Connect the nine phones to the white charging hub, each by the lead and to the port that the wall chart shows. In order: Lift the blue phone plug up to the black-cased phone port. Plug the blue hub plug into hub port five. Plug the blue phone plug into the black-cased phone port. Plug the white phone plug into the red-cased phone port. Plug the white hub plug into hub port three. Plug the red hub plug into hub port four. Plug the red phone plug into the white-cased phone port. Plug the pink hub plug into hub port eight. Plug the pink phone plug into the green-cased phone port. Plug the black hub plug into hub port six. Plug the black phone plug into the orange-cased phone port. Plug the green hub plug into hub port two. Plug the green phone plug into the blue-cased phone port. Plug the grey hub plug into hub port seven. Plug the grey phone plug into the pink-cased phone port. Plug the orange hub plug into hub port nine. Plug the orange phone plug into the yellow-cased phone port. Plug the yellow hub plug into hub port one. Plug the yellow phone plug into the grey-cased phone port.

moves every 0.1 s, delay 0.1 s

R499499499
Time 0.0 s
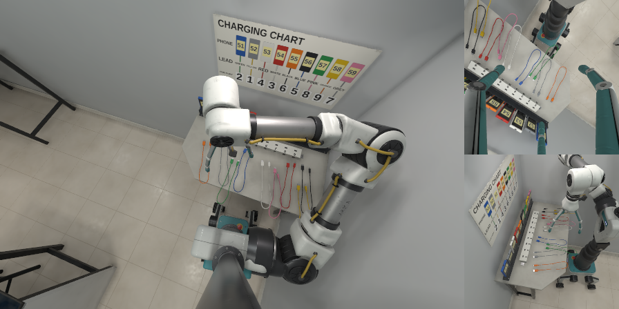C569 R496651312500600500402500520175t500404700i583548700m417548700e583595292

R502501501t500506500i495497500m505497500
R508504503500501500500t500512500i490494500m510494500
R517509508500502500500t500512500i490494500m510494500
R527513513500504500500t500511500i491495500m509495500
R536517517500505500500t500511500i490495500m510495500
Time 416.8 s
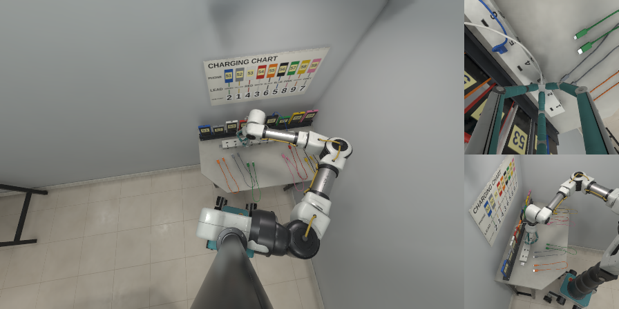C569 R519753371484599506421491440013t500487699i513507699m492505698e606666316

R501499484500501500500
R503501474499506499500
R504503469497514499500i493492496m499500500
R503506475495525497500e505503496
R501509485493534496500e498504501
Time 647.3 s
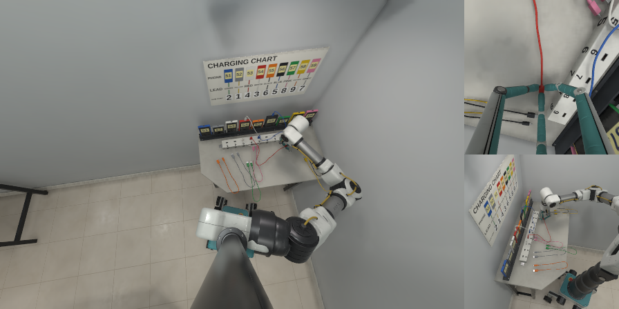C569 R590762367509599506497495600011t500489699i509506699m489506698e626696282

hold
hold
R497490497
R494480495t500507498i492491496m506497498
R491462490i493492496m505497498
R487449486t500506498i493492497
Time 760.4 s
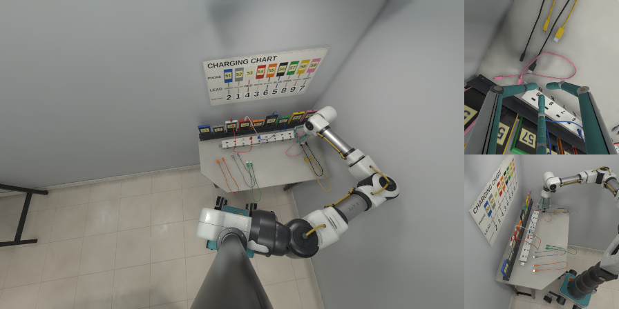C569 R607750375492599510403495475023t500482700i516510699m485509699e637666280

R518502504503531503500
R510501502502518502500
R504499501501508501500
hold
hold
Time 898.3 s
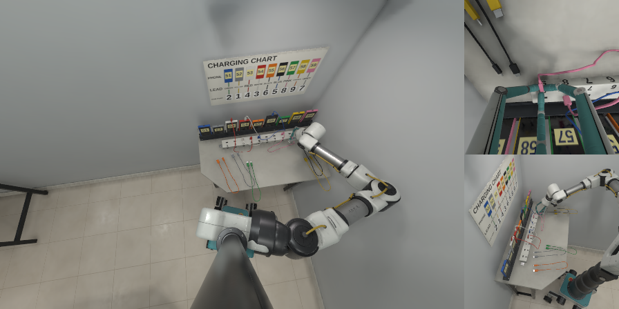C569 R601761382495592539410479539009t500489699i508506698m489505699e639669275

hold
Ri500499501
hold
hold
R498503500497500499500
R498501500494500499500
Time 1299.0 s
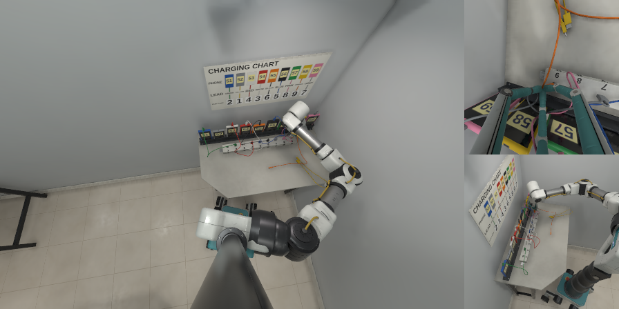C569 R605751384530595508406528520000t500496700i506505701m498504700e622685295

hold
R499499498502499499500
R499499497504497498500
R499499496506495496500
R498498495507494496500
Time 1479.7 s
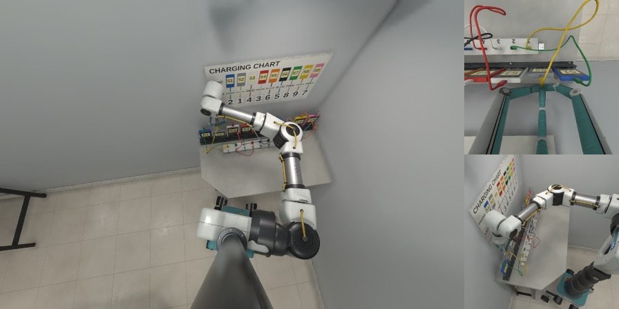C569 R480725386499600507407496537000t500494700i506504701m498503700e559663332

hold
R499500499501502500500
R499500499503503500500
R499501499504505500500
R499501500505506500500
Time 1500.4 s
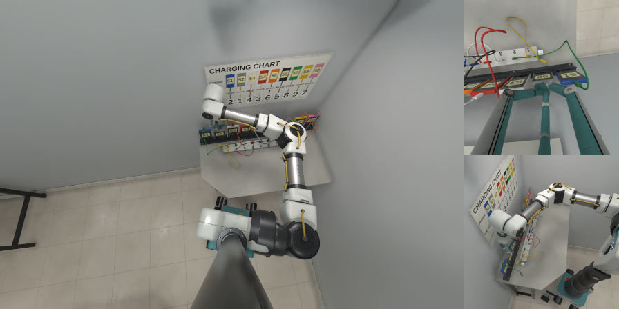C569 R482723380500600507413497548010t500505697i501488697m515502694e563663332

hold
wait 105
R500499493502498500500t500491503i505509503m484504506
R501498485504496501500t500486503i510511503m479506506
R502498477507493501500t500480503i514514503m474509506
R504498473508492501500t500481502i512515502m476508504
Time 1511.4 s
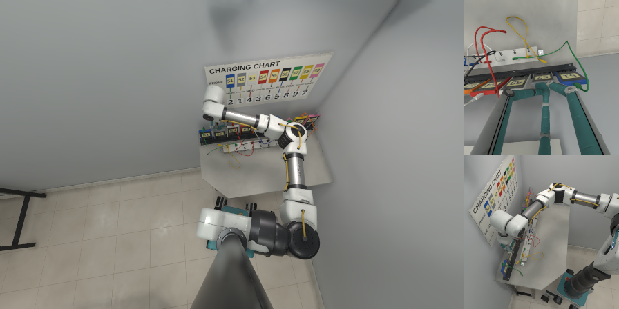C569 R483722377499600510411495546003t500498698i510492699m506506697e567664331

R505501470510490501500i503512500m487501501
R507504469511489502500m494498500
R509510467514487503500
R511515467515486504500
R512518467516485505500
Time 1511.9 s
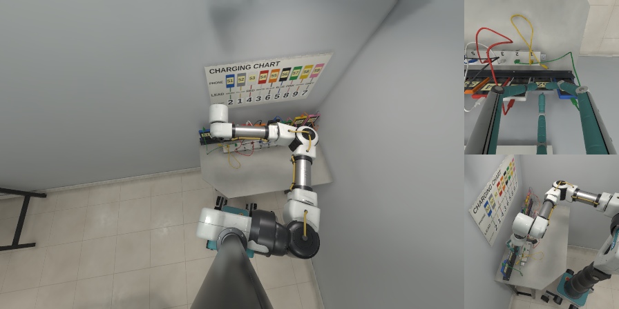C569 R486724366494596527405486529021t500483699i515508699m486509700e581669328

R511519469516486505500
R510517472514487504500
R507514477512490503500
R504508485508493502500
hold
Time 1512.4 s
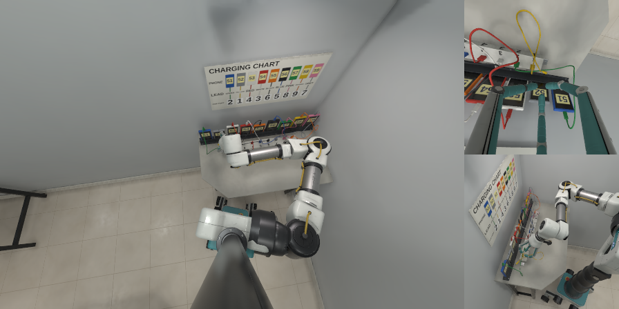C569 R489731356482588543403476508021t500483699i515508699m486509700e593677322

R499501498
hold
hold
hold
hold
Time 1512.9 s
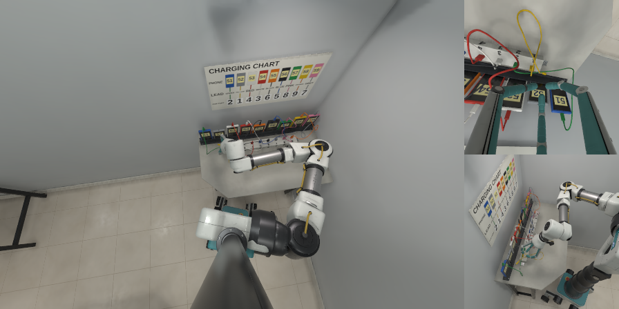C569 R489732355479587546403475504021t500483699i515508699m486509700e594678320

R499505500502500500500t500502499i497499499m503498499
R500513501504500501500t500508498i490495497m510494497
R501523502507500503500t500502499i497498499m503498499
R502529503510500504500t500507498i491495497m509495497e515527483
R502532504511500505500t500496502i505503502m494503502e514529481
R501531503511500505500t500496502m494503502e513528480
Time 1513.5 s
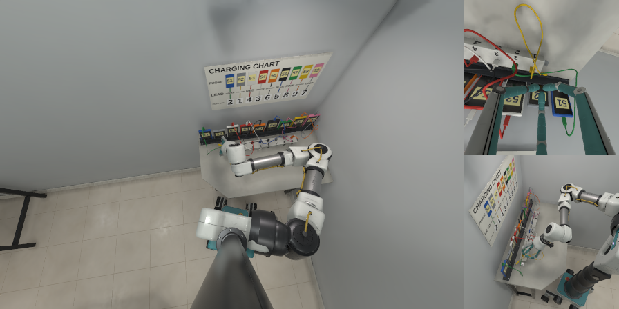C569 R490738356477583551404472502007t500488698i508504697m493505697e597684317

R500527502509500504500
R500523501506500503500
R499517501
R499513501
R499511501501500500500
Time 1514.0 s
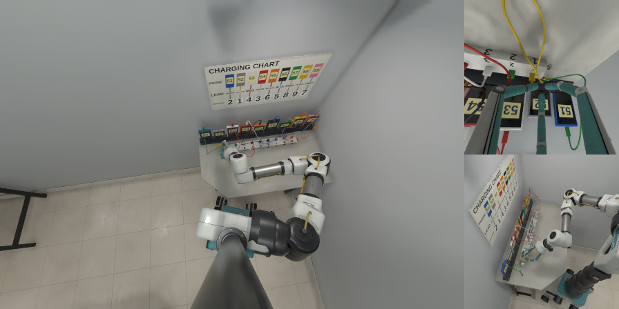C569 R490749358473575560406467499017t500485700i513507699m487507699e600694311

R499510501
R499509500
R499506501
R498504500
hold
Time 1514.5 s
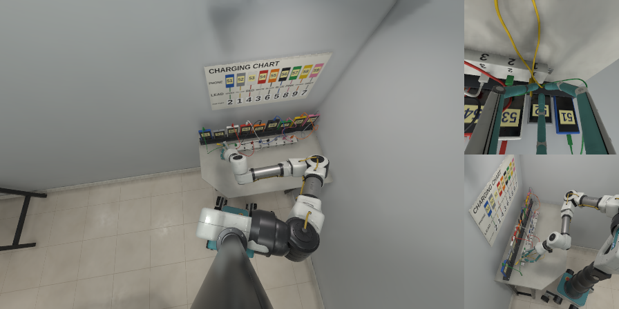C569 R490754359473574561406467499017t500485700i513507699m487507699e600697309

R498500499
hold
hold
hold
R499499499499503501500
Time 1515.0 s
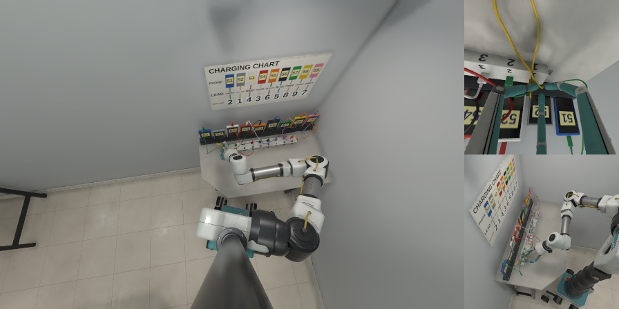C569 R490754359473574561406467499017t500485700i513508699m487507699e599697309

R498500500498507503500
R497501500497510505500
R497501500497512506500
R497501500496514507500t500499500
R497501500496515507500e491512498
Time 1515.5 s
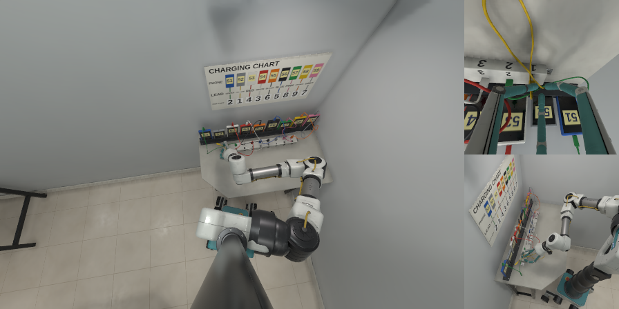C569 R490754359475575561408462509017t500485700i513508699m487507699e597700309

R497502501496515507500
R498502501497515507500t500501500
R497501500497515507500
R498501500497514507500
R498501500498513506500
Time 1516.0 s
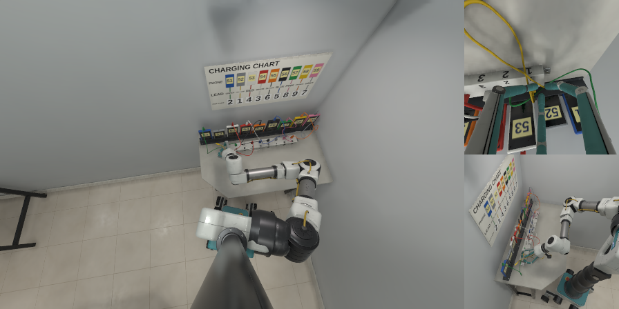C569 R489755360481576562417454531017t500485699i513508699m487507699e593706307

R498501500498511505500
hold
hold
R499499500500501500500
hold
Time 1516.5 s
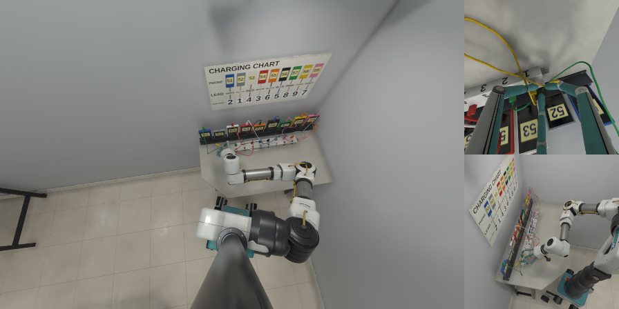C569 R489756360484577562425450543017t500485700i513508699m487507699e590710306

hold
hold
hold
R499496498501497498500t500499500i501501500m499501500
R499493497501493496500t500498500i502501500
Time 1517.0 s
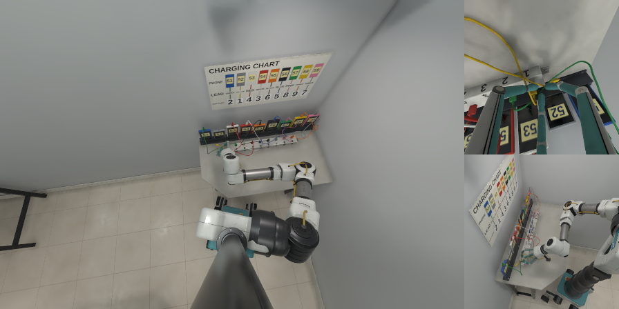C569 R489756360484577562426450544017t500485700i513508699m487507699e590710306

R500488496502489494500m499501500
R501485496502486493500
R502483495502485493500e515476509
R503481494501484492500
R505478491498483491500
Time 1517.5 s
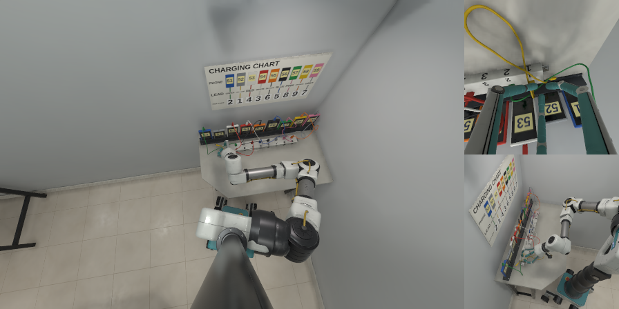C569 R490751359480577561415456528021t500483700i515509699m486508699e594702310

R508474489496482490500
R510471487495481490500
R511471486495481491500
R510474487496482492500
R508478489497485493500
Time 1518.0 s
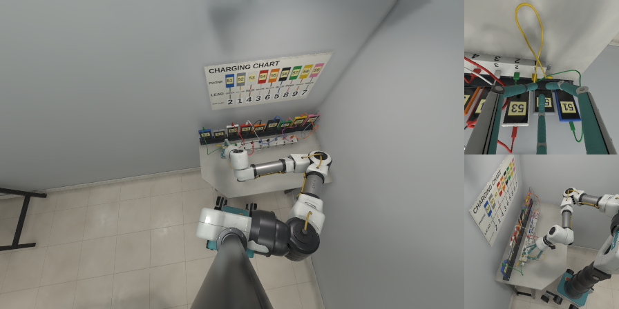C569 R493741354476582552406468508021t500483700i515509699m486509699e600690313

R504486492498490496500
hold
hold
hold
hold
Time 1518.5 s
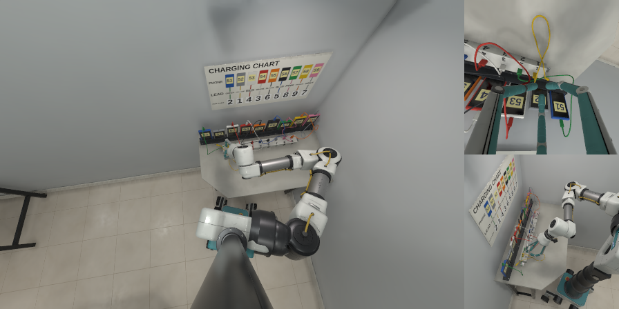C569 R495736351474585547404473495021t500483700i515509699m486509699e604682313

hold
hold
hold
hold
R502503495501498500500
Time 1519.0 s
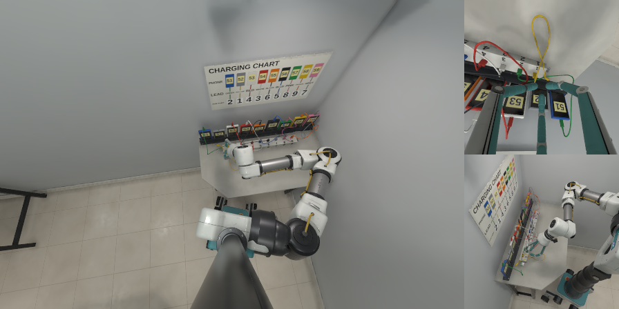C569 R495736351474585546404473495021t500483700i515509699m486509699e604682313

R506507490503496501500
R511512483505494503500
R513514480506493504500e532509470
R512515479507493504500e532483480
R508513482507493504500e523445499
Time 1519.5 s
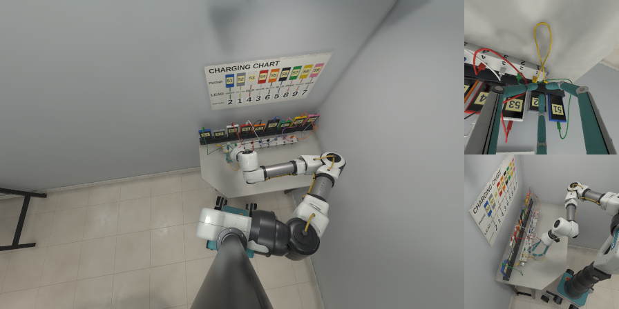C569 R498739347469582549405471488021t500483700i515509699m486509699e611686307

R508513484506494504500e513420512
R508517488505494504500e509442506
R507523491504495504500
R505525494504496504500
R503524496504497504500e517532476
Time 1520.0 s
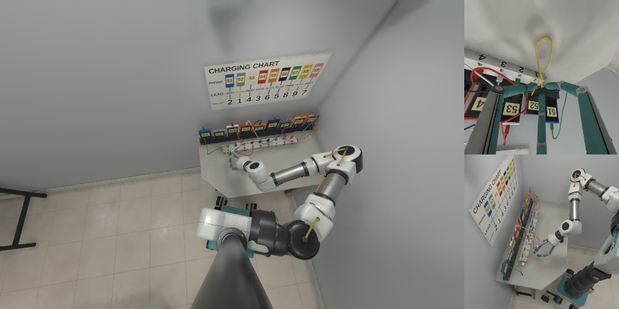C569 R502747341459574553409467476021t500483700i515509699m486509699e618669306

R501520498e512531479
R500517498e508526483
R499514500
R499512500
R498510500
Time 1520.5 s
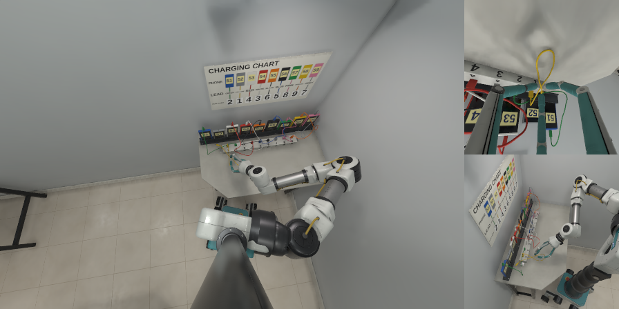C569 R502754340456571555410465473021t500483700i515509699m486509699e620678301

R498508500
hold
hold
hold
R500500500
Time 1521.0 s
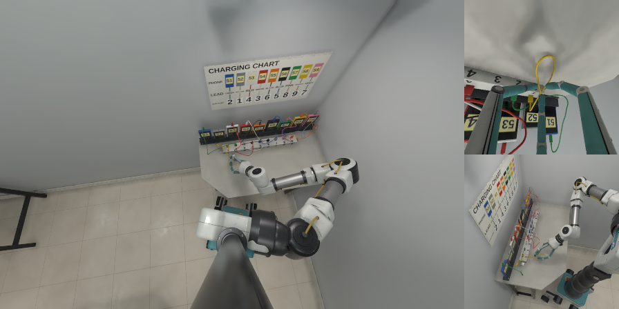C569 R502758341456571555410465473021t500483700i515509699m486509699e620681300

R502501501
R502503501
R502505501
R500505500
R499505500e504508492
hold
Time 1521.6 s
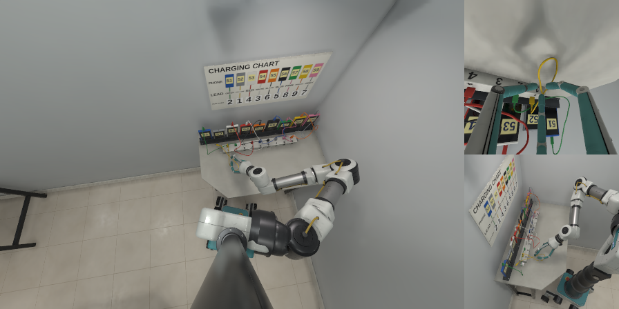C569 R503760341456571555410465473021t500483700i515509699m486509699e620681299

R499501499
R499499499501500500500
hold
hold
hold
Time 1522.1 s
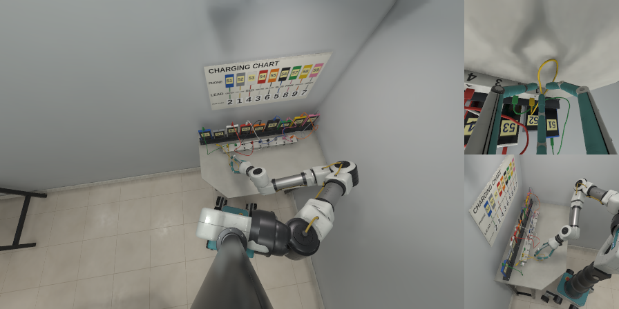C569 R503761341456571555410465473021t500483700i515509699m486509699e621683298

Rt500505500i496498500m504497500
hold
Rt500505500i496498500m504498500
Rt500505500i496498500m504498500
Rt500505500i496498500m504498500
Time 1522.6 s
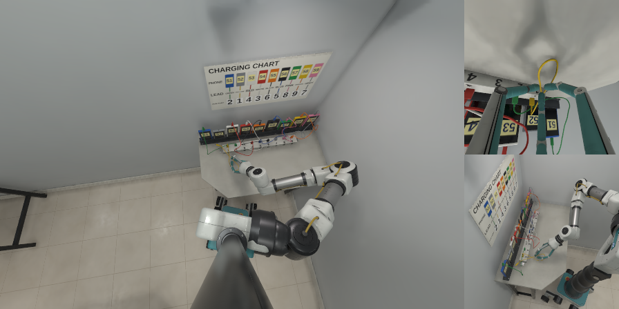C569 R503761341456571555410465473011t500489700i511506699m490506699e621684298

Rt500505500i496498500m504497500
Rt500505500i496497500m505497500
Rt500506500i496497500m505497500
R499499500t500507499i495497499m506496499
Rt500508499i494496499m507496499
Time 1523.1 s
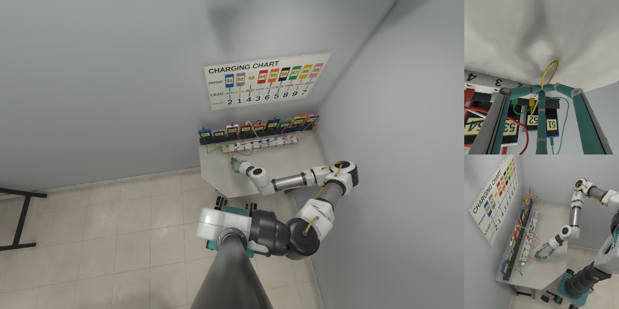C569 R503761341456571555410465473002t500494701i507505700m494504701e621684298

Rt500503498m507495498
Rt500507497i495496498m507495497
Rt500513495i489493495m512492494
Rt500517494i484491493m517490492
hold
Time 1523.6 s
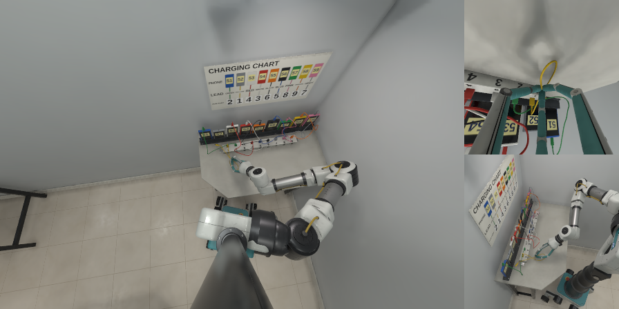C569 R503760341456571555410465473000t500495701i506505700m495504701e621683298

Ri485490493
hold
hold
R498498499
R498495499
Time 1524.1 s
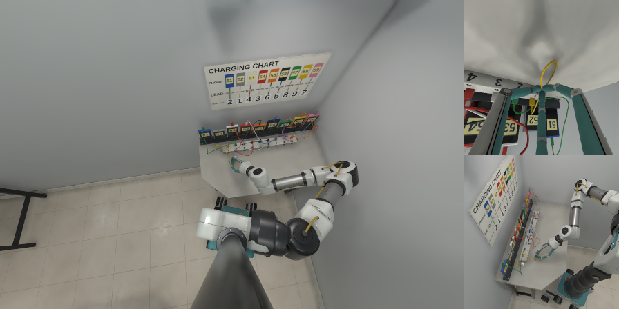C569 R503760341456571555410465473000t500495701i506505700m495504701e621683298

R497491498499501499500
R497487498499502499500
R495483498499504499500
R494481499498505499500
R491478499497506498500
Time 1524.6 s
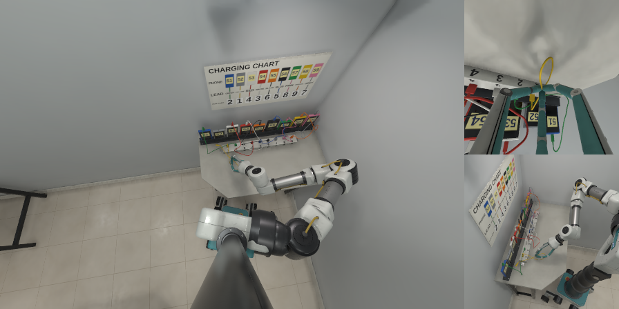C569 R502755341458572555409465477000t500495701i506505700m495504701e619681301

R488474499496508498500
R487475499496509497500e479489524
R489479499497508498500e482489520
R492486499498506498500
R489487498499504500500e484478519
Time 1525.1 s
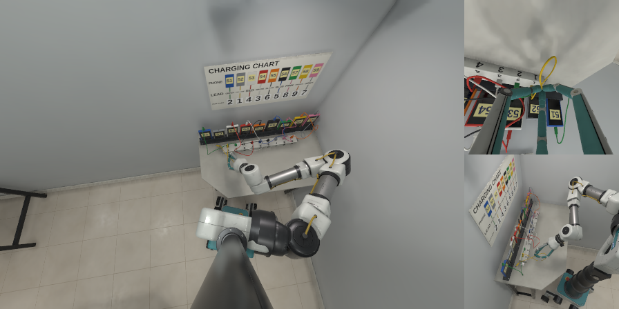C569 R499747341466576556407467488000t500495701i506505700m495504701e612678308

R483486495499502501500e472443533
R485487496499502500500e453402543
R494489500498504498500e438374538
R499489501497506497500e419359524
R501487502497507497500e410368505
